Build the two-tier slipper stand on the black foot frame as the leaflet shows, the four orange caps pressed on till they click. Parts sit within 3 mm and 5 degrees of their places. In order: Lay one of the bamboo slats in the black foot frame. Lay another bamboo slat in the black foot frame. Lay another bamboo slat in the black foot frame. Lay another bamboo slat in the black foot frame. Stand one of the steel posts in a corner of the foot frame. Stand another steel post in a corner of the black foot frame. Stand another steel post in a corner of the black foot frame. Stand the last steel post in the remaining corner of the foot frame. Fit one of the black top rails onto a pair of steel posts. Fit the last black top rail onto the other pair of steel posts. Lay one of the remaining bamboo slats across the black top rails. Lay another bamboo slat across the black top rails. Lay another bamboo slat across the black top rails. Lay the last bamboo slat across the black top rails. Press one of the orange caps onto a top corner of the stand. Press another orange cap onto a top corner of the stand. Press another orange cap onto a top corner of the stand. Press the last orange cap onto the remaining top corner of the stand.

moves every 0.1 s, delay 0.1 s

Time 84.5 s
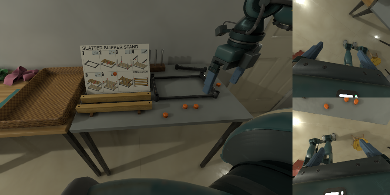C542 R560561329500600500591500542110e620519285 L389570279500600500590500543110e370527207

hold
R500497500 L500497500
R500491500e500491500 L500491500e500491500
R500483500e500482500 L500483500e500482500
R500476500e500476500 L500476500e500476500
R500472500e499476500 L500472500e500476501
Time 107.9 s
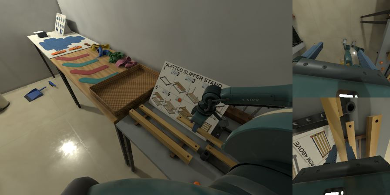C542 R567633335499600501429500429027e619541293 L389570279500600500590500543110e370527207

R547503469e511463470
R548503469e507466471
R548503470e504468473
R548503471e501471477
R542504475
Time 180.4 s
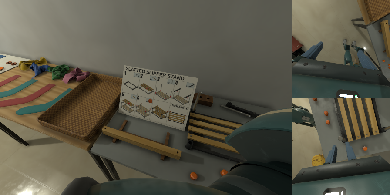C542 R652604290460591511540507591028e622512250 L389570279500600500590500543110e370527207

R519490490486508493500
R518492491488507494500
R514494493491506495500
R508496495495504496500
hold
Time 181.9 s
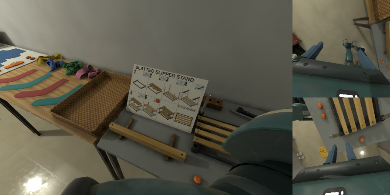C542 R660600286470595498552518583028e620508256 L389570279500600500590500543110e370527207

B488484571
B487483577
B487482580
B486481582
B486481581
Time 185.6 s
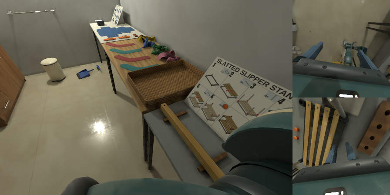C542 R660600286470595498552518583028e621509254 L389569279500600500590500543110e370527207

hold
hold
hold
hold
hold
R504502498497502498500
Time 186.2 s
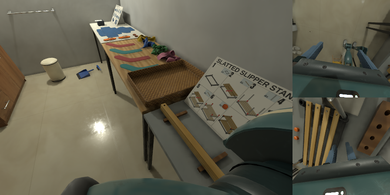C542 R660600286470595498552518583028e621510252 L389570279500600500590500543110e370527207

R508503495494504496500
R513504492491507494500
R516505489489509492500
R518508488488510491500
R518510487488510490500
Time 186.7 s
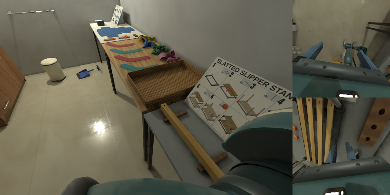C542 R666603281480597486565524572028e621510259 L389570279500600500590500543110e370527207

R518512488488510490500
R517512488488510489500
R517510488489509489500
R516509489489509488500
R516507489489510488500e501509516
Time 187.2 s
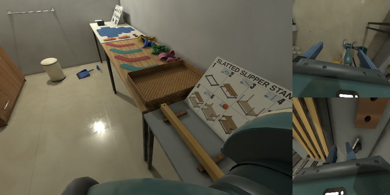C542 R675608275494595469580523555028e622513269 L389570279500600500590500543110e370527207

R517506490489510487500
R517505490490510487500
R517504490491509487500
R517502490491509487500
R517501491492509487500
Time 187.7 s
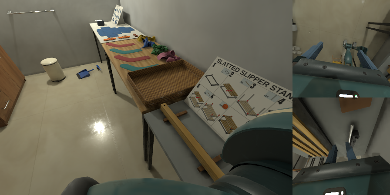C542 R684611270508587452593511536028e622518278 L389569279500600500590500543110e370527207

R515501493493508488500
R512502495495506490500
R507506497497504494500
R503510498498502497500
R501510499
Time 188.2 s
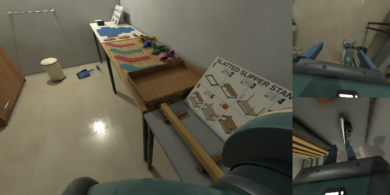C542 R689613268515581444597500526028e622524283 L389569279500600500590500543110e370527207

R500508500
R500504500
R500502500
hold
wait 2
R498495505501497502540
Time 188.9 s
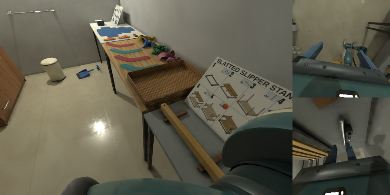C542 R689615268515581444597500526028e622526283 L389569279500600500590500543110e370527207

R495489511501494505540
R491482517502490507540
R489477521503488509537
R488474523503486510500
R488475524503486510500
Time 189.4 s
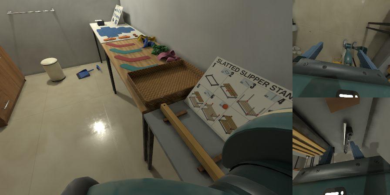C542 R685607275514585449591509540064e620516280 L389569279500600500590500543110e370527207

R487476524503486510500
R488477523503487509500e497484489
R491481518503490507500
R494487512502493505500
R497494506501496503500
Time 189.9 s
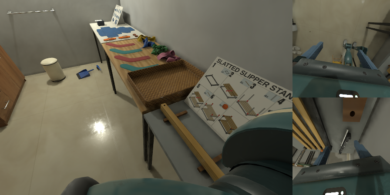C542 R680595286512589456577519561078e618508276 L389570279500600500590500543110e370527207

hold
R500500500500500500500
hold
hold
R500495500e500495501 L500495500e500496500
R500487500e500487501 L500487500e500487500
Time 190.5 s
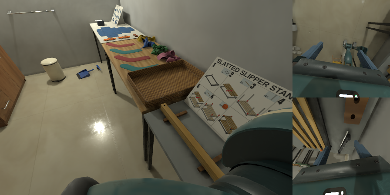C542 R679594287512589457576520562078e618508276 L389569279500600500590500543110e370527207

R500479500e500479500 L500479500e500479500
R500475500e500476499 L500474500e500476500
R500472500e499474499 L500472500e500475501
R500473500e499475500 L500473500e500476500
R500478500e500478500 L500478500e500477500
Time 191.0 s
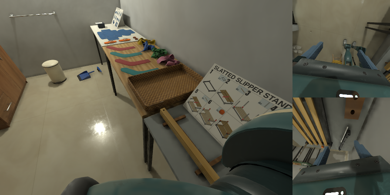C542 R679593287512589457576520562078e618507275 L389568279500600500590500543110e370526207

R500486500e502483501 L500486500e500481499
L500494500
hold
hold
hold
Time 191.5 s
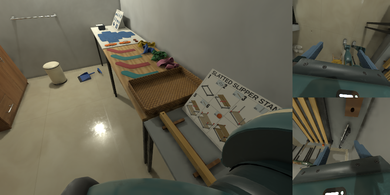C542 R679595287512589457576520562078e618508276 L389570279500600500590500543110e370527207

hold
B502500500
B511500500
B526500500
B541500500
B553500500
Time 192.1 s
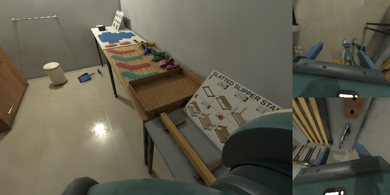C542 R679595287512590457576520562078e616508279 L389569279500600501590500543110e369527210

B559500499
B559501499
B553501500
B541500500
B526500500
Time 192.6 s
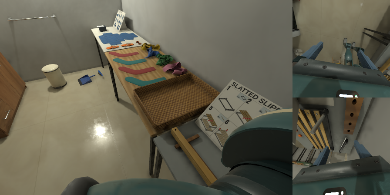C543 R680595287512589456576520562078e618508277 L389570279500600500590500543110e370526208

B510500500
hold
hold
hold
hold
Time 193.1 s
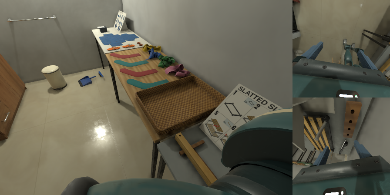C542 R679595287512589457576520562078e618508276 L389569279500600500590500543110e370527207

hold
hold
R500500501
R497502506501496502500
R494504512502492504500
R491506519503488506500
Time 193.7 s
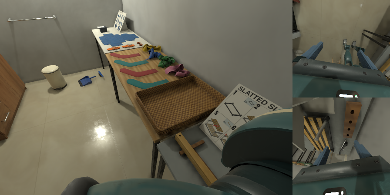C542 R678595289512590458572521566078e618508276 L389569279500600500590500543110e370527207

R488509524504486508500
R486511526504484509500
R485511525504483509500
R485511525505482508500
R485512524505483507500
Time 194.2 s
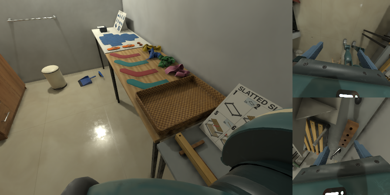C542 R671600302509594468547524585078e619510276 L389569279500600500590500543110e370527207

R484512524505483507500
R484512525505482507500
R484513525505482507500
R484514525505482506500
R485514525506482505500
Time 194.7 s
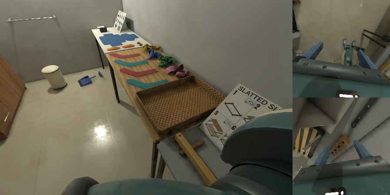C542 R664606313506597478518521596078e620513276 L389569279500600500590500543110e370527207

R486514525506482505500
R486515526505482505500
R486516528505482504500
R487517528505482504500e504519506
R487518529506482504500
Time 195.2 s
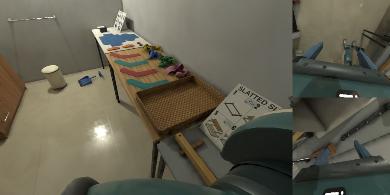C542 R657614327503599488484512598078e622521279 L389569279500600500590500543110e370527207

R488520529506482503500
R489521530505482502500
R490521528505483502500
R493521525504485501500
R496519516503491501500
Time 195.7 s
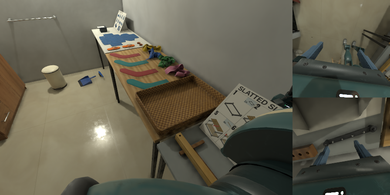C542 R651625342500600498454502589078e622532286 L389569279500600500590500543110e370527207

R498517508501496500500
R500513503501499500500
R500509501
R500504500500500500500
hold
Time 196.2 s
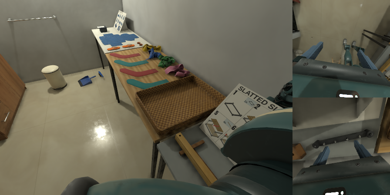C542 R650632345500600500448500586078e621536289 L389569279500600500590500543110e370527207

hold
hold
hold
R500491494499503500460
R501481489498507499460
R502469483497512499460
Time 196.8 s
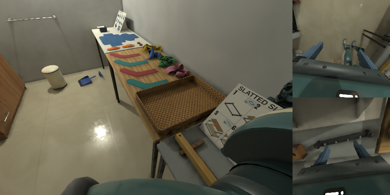C542 R650628343500600499452501588066e622533287 L389569279500600500590500543110e370527207

R501463478495515499462
R501458476495516498500
R500456475495517498500
R501456475495517497500e497470478
R501456475494517497500
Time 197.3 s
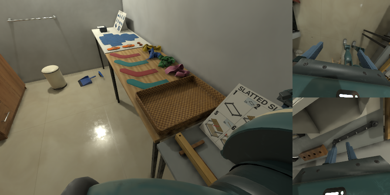C542 R651607331503599490480510597028e621516277 L389569279500600500590500543110e370527207

R501456476495517497500
R501456475495517497500
R501456475495517497500
R501456475495516496500
R501456475495516496500
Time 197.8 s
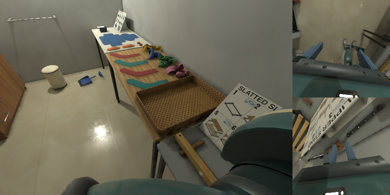C542 R651584318504598481510519598028e616501268 L389569279500600500590500543110e370526207

R501457475495516495500e487476486
R501458476495516495500
R501461478495515495500
R501469483496512497500
R500478488498508498500
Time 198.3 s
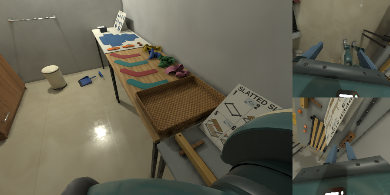C542 R652563307506596471538524589028e609490262 L389570279500600500590500543110e370527207

R501489494499504499500
hold
R500501500
hold
B499500500
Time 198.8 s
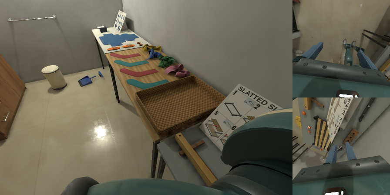C542 R652561305506595470541525588028e607489261 L389570279500600500590500543110e370527207

B492500500
B479500500
B464501500
B451501500
B442502499
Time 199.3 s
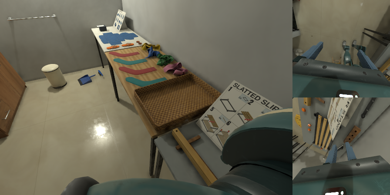C542 R652561305506595470541525588028e608489261 L389570279500600500590500543110e370527207

B438502499
B438502499
B442501500
B451501500
B463501500
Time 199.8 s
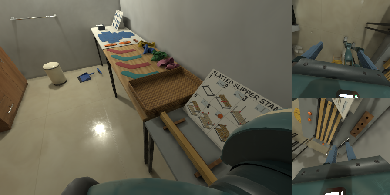C542 R652561305506595471541525588028e607489262 L389569279500600500590500543110e370527208

B477500500
hold
hold
hold
hold
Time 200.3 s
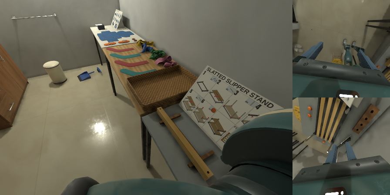C542 R652561305506595470541525588028e608489261 L389570279500600500590500543110e370527206

hold
hold
hold
hold
R500502500 L500502500
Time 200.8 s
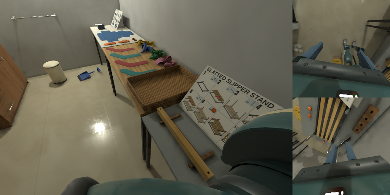C542 R652561305506595470541525588028e608489261 L389570279500600500590500543110e370527207

R500508500e500508500 L500507500e500508500
R500515500e500516500 L500515500e500516500
R500521500e500521500 L500521500e500522500
R500525500e501522500 L500526500e500523499
R500526500e501522500 L500526500e500522499
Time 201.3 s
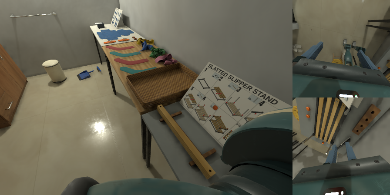C542 R652562305506595470541525588028e608489261 L389571279500600500590500543110e370527207

R500523500e500521500 L500523500e500521500
R500521500e500521500 L500521500e500521500
R500521500e500521500 L500521500e500521500
R500521500e500521500 L500521500e500521500
R500520500e500521500 L500520500e500521500
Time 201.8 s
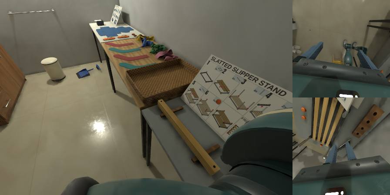C542 R652563305506595470541525588028e608489261 L389571279500600500590500543110e370527207

R500520500e499521500 L500520500e500521500
R500521500e500521500 L500521500e500522500
R500521500e500521500 L500521500e500521500
R500520500e500521500 L500520500e500521500
R500518500e499520499 L500518500e500520500
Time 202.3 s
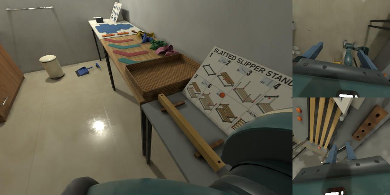C542 R652562305506595470541525588028e608489261 L389571279500600500590500543110e370527207

R500513500e498518499 L500514500e500518500
R500507500e499511499 L500507500
hold
hold
R500501500
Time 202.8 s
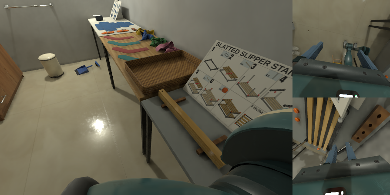C542 R652561305506595470541525588028e608489261 L389569279500600500590500543110e370527207

hold
hold
R504503497499503499500
R510507494498507497500
R517511490497511495500
R522514487496514494500
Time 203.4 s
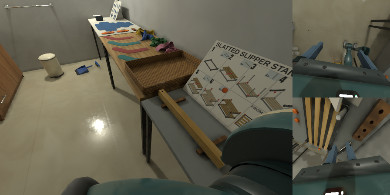C542 R657564302507594467552525582028e608490263 L389570279500600500590500543110e370527207

R525516485496516493500
R525517486496516492500
R525517486495516491500
R524518486495516491500
R524519487495516491500
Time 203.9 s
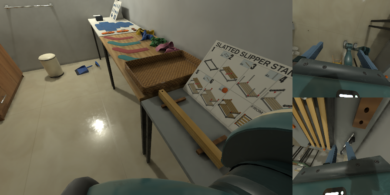C542 R668572295508590458574523563028e612496270 L389570279500600500590500543110e370527207

R524520487495515491500
R523521486495515490500
R523523485496515489500
R524524485496515489500
R524526485497515489500
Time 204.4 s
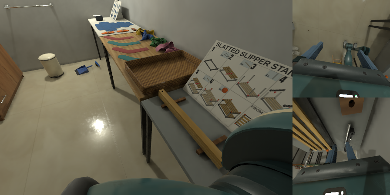C542 R680583288510585448592512538028e617507278 L389570279500600500590500543110e370527207

R523527485497514490500
R520526486498512491500
R514523490499508493500
R507519495500504496500
R503514498
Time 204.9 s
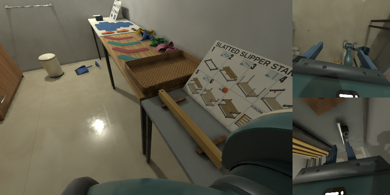C542 R689596282512582444598500521028e621520283 L389570279500600500590500543110e370527207

R501510499
R500505500500500500500
hold
hold
R500500500
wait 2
R499509504
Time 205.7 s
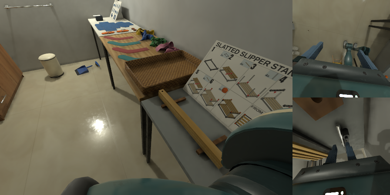C542 R689599282512582443598500520028e621522283 L389570279500600500590500543110e370527207

R498519508499501500500
R498526510
R498527508
R499522503
R500517499
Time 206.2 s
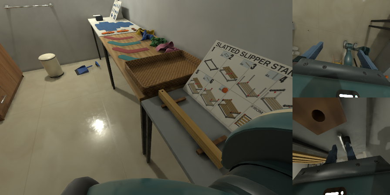C542 R688609285511581443598500519028e621532287 L389570279500600500590500543110e370527207

R501513495
R502512492
R502511491
R502510492
R501507495
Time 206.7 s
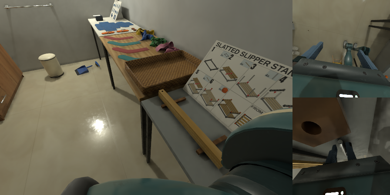C542 R689616282511581443598500520028e622535288 L389570279500600500590500543110e370527207

hold
hold
R500499500500500500479
hold
hold
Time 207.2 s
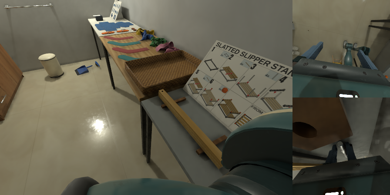C542 R689617281511581443598500520019e622536288 L389570279500600500590500543110e370527207

hold
hold
hold
R498493500
R496485499
R496478498e501476489
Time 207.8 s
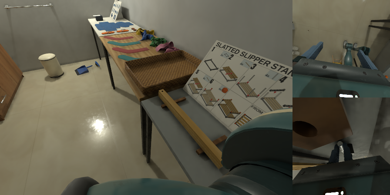C542 R688614281511581443598500520015e622532287 L389570279500600500590500543110e370527207

R496477498
R496477499
R496478498
R497483499
R498490499
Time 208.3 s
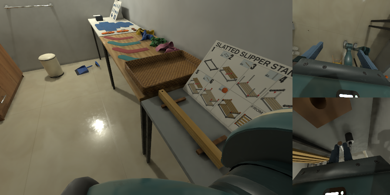C542 R686604280511581443598500520015e621521283 L389570279500600500590500543110e370527207

R499496500
R499499500
hold
hold
hold
R495499500500498503500
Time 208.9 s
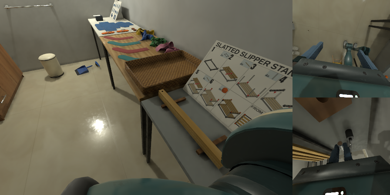C542 R686602280511581443598500520015e621520282 L389570279500600500590500543110e370527207

R489498501500496506500
R483496501500494509500
R479495501500493512500
R476495502501492514500
R475495502501491514500
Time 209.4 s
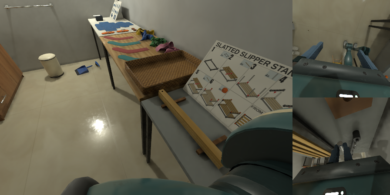C542 R677600281503583444594517530015e620515280 L389570279500600500590500543110e370527207

R475494502501491514500
R475494502501491514500
R476495502502492514500
R478495502502492513500
R482496501501494510500
